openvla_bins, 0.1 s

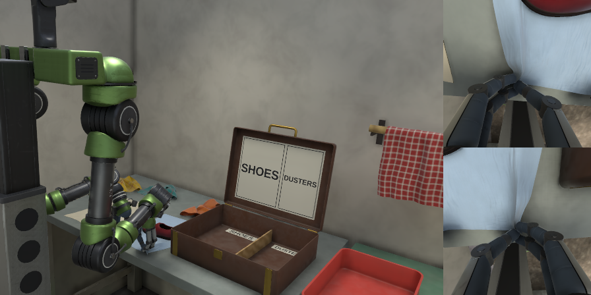R -294 381 1471, -5 97 23, 81 18 -56, 0, tips 0 -4 145, 12 7 146, -12 2 146. L -405 355 1564, -5 97 23, 81 18 -56, 0, tips 0 3 145, 12 -10 147, -12 -3 146. Base. Camera 1532, 5 -97 -23

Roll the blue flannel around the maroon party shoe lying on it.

129 123 129 128 128 128 0 128 128 128 128 128 128 128 128 128 129 124 129 128 128 128 0 128 128 128 128 128 128 128 128 128 128 128 128
